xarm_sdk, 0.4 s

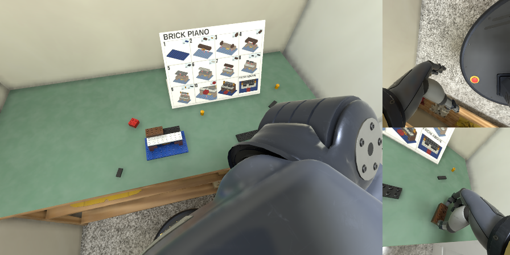R 82 -588 842, 0 1 -100, 64 -77 -1, 29, tips 15 16 125, 15 78 125, 6 43 74, -10 40 66, -21 39 59. L 32 271 460, -72 -21 -66, -53 -44 72, 96, tips 15 12 123, 21 -106 124, 4 -106 125, -13 -107 122, -28 -104 102. Base. Head -43 58. Camera 100 -47 1436, 39 -36 -85, -69 -73 0
right.set_servo_cartesian([81.8, -587.9, 842.3, -179.6, -0.1, 39.6])
right.set_gripper_position(260)
right.move_thumb(15.2, 16.1, 124.5)
right.move_index(14.9, 77.5, 125.2)
right.move_middle(6.4, 43.5, 73.9)
right.move_ring(-9.7, 40.3, 66.4)
right.move_little(-21.2, 38.8, 59.5)
left.set_servo_cartesian([31.9, 271.1, 460.0, 132.5, 12.2, -63.1])
left.set_gripper_position(850)
left.move_thumb(15.1, 12.0, 123.1)
left.move_index(21.1, -105.7, 124.2)
left.move_middle(4.0, -106.2, 125.3)
left.move_ring(-12.5, -106.9, 121.5)
left.move_little(-28.1, -104.4, 102.2)
base.move(0.0, 0.0, 0.0)
head.move(-43.4, 58.0)

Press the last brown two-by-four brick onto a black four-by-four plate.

right.set_servo_cartesian([82.4, -588.4, 834.3, -179.7, -0.1, 39.6])
right.set_gripper_position(262)
right.move_thumb(15.2, 15.8, 124.5)
right.move_index(14.9, 77.6, 124.5)
right.move_middle(6.4, 43.5, 73.7)
right.move_ring(-9.7, 40.3, 66.6)
right.move_little(-21.2, 39.0, 58.6)
